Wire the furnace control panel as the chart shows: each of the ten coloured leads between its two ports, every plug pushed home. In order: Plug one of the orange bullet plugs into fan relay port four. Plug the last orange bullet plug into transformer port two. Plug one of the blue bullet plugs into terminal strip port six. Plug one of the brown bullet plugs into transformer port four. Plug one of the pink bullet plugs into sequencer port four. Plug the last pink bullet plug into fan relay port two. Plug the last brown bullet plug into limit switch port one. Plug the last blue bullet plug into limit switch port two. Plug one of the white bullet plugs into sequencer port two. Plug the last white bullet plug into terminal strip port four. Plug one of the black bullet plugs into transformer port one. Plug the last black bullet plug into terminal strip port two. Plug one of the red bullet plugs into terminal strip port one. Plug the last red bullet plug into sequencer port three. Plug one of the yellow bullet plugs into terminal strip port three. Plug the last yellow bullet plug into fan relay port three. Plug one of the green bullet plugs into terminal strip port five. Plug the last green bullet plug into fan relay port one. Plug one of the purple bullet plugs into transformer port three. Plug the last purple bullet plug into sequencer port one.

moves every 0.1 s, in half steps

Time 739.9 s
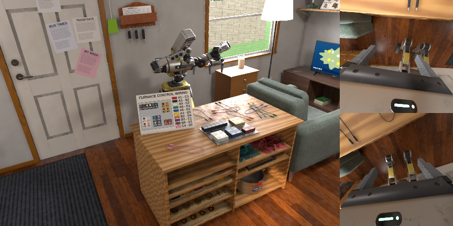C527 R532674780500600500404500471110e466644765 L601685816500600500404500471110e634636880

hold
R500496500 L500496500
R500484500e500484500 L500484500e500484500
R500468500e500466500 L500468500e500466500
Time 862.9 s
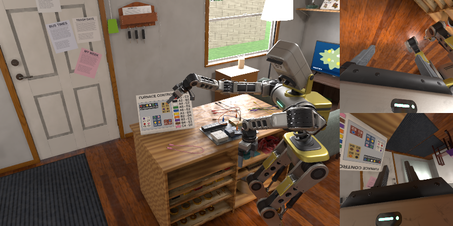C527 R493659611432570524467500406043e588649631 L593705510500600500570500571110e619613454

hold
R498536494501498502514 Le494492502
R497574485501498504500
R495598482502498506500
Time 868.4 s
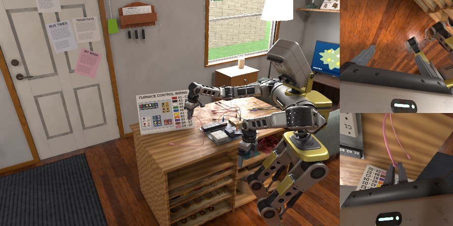C527 R528691611488599509439499421010e592663639 L593705511500600500570500571110e618612455

R600504528480522473500e538498583
R601504526478520474500e543494584
R602502524476522475500e553490587
R602502524476522475500e559482586
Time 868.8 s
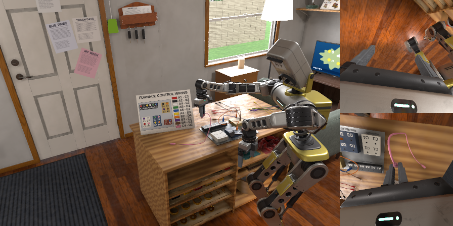C527 R550692617506600493427499431010e601662657 L593705511500600500570500571110e618612455

R600502525476522478500e568478585
R601502526474522479500e577482581
R603506525473522477500e586496572
R599514523471522478500e592502564
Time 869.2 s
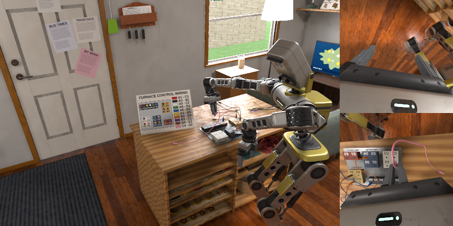C527 R572692623518595473418500443010e617659674 L593705511500600500570500571110e618612455

R585536520471522481500e594498555
R569560517472522483500e592502545
R545584511473520484500e571512527
R523596506475518488500
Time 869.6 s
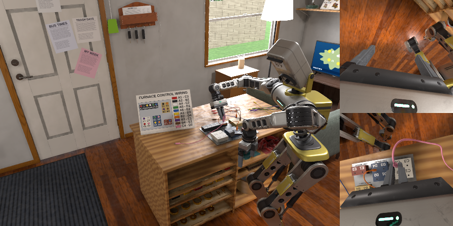C527 R584707626524584452410500456010e635660684 L593705511500600500570500571110e618612455

R509600503486512493500
R504594502
R501572502
R500548500
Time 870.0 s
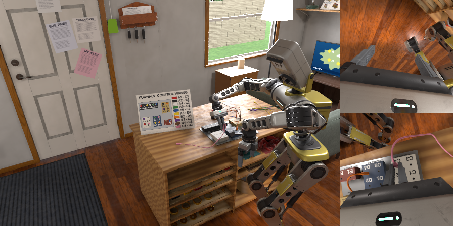C527 R585724626523582447409500460010e637665683 L593705511500600500570500571110e618612455

R500528500
R500516500
R500508500
R500504500
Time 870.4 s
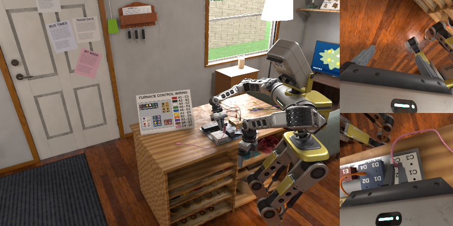C527 R585727626523582447409500459010e637666683 L593705511500600500570500571110e618612455

hold
hold
hold
R500504500
R498510501
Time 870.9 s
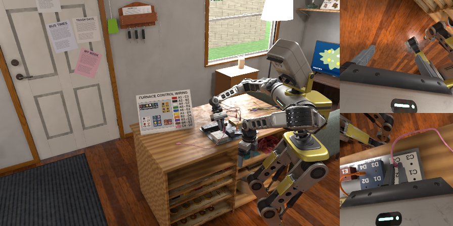C527 R585728626523582447409500460010e637666683 L593705511500600500570500571110e618612455

R498512501
R500514500
R502518499
R500522500
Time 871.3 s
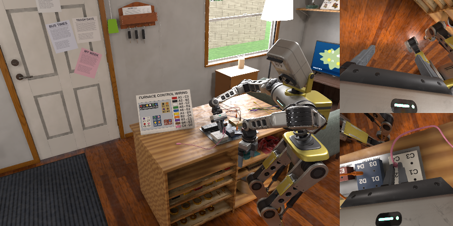C527 R585731626523582447409500459010e637668682 L593705511500600500570500571110e618612455

R500526500
R502530499
R502524499
hold
R502516499
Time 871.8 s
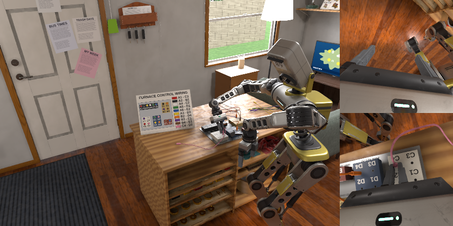C527 R585732626524581446409500459011e636669682 L593705510500600500570500571110e618612455

R502508499
R502506499
hold
hold
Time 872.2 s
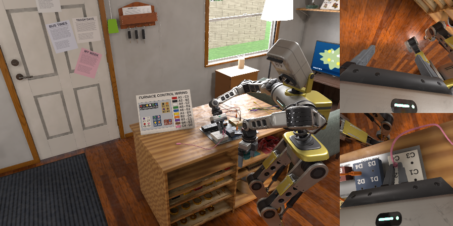C527 R585732626523581447409500459010e637669682 L593705511500600500570500571110e618612455

hold
R500500500500500500500
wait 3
R500500500500500500515
R500500500500500500509
hold
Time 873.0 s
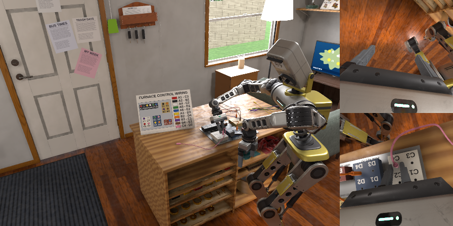C527 R585732626523582447409500459020e637669682 L593705511500600500570500571110e618612455

hold
R498488504
R494456513
R490424521
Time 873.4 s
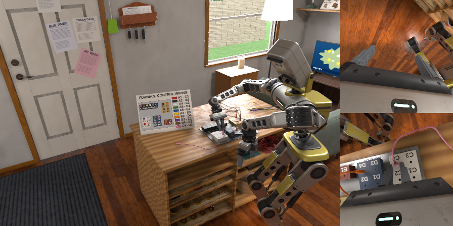C527 R584726628523582447409500460019e637667682 L593705511500600500570500571110e618612455

R488406522
R487404520506496501500
R486412514516488506500
R483422507524482511500
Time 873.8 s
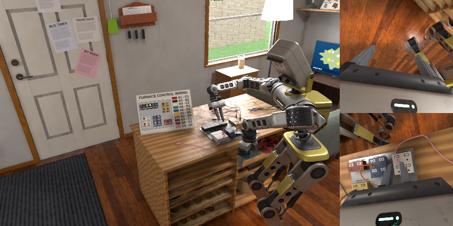C527 R581706632523586455411500454019e636661684 L593705511500600500570500571110e618612455

R478430500526480514500
R472438494527480516500
R459450489525478517500
R444464484525478517500
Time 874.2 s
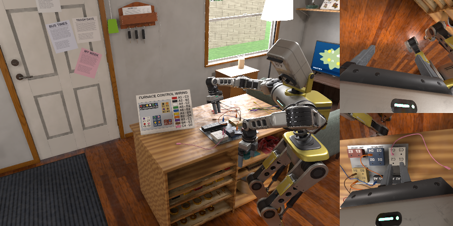C527 R574694630517596476419500441019e626660680 L593705511500600500570500571110e618612455

R435480481524480518500e431486461
R432490480525480520500e441476465
R430496481523478521500e447482463
R429500480522478522500e452476464
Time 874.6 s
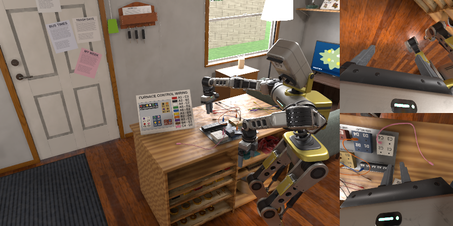C527 R559692626505600495430500429019e613656671 L593705511500600500570500571110e618612455

R429502480521480524500e459476467
R430500481521480524500
R432502480519478526500
R430502481518478527500
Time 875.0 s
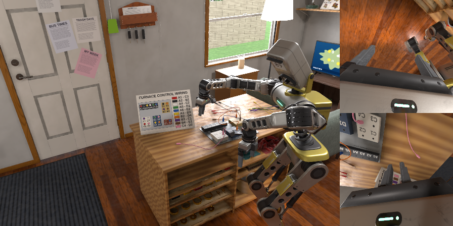C527 R544692622487599510442500419019e605653664 L593705511500600500570500571110e618612455

R430502481518480527500
R429500480516480528500
R431500479515480526500
R431500479513478527500
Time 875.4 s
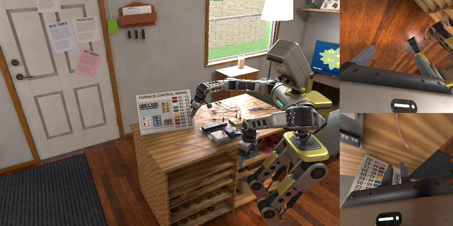C527 R529692617466592518455500411019e600653657 L593705511500600500570500571110e618612455

R430502481513478530500
R430504481513478530500
R432508480510478529500
R435516481508480531540
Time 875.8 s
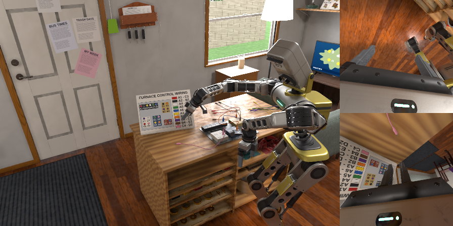C527 R514693613444581518470500405019e597654652 L593705511500600500570500571110e618612455

R440532485508480531540
R451548487507478532540
R465560490505478533514
R478566495504480528500
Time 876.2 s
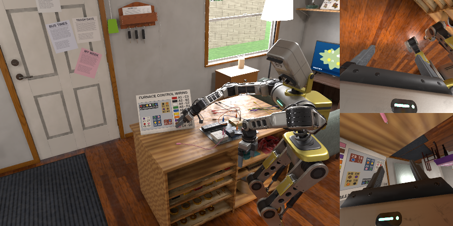C527 R504703610425565512485500401070e598661652 L593705511500600500570500571110e618612455

R489564498503484522500
R497552499501490516500
R502536499
R502522499499498503500
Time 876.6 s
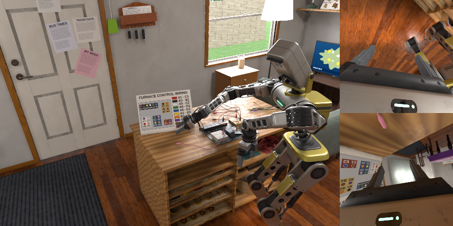C527 R503712610419558507491500400070e601668653 L593705511500600500570500571110e618612455

R500510500
R501506502
hold
hold
hold
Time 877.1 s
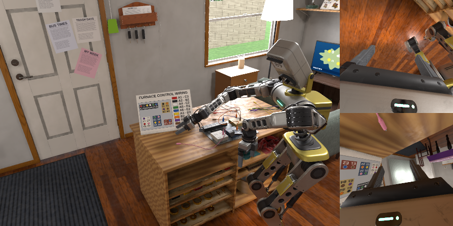C527 R503713610418557507492500400070e601669653 L593705511500600500570500571110e618612455

R503520505500496500460
R506542508500492500460
R506560513500492500460
R507570510500492500500
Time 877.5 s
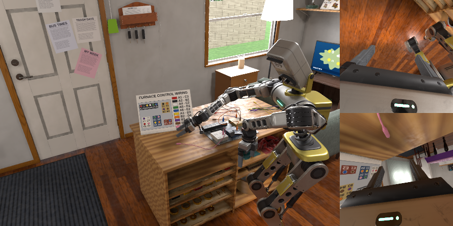C527 R504719611418557504495500400070e603672654 L593705511500600500570500571110e618612455

R508584512500492500500
R507588510500492500485
R504572507
R504548502500498500500
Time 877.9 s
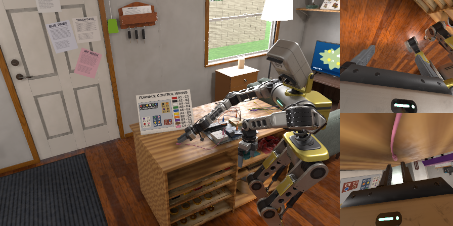C527 R505738613418558499501500400025e605679652 L593705511500600500570500571110e618612455

R502526499
R500512500
R498504501
hold
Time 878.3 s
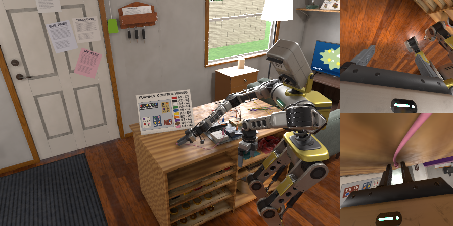C527 R505742613418558499501500400025e605681650 L593705511500600500570500571110e618612455

R500500500500500500475
hold
hold
hold
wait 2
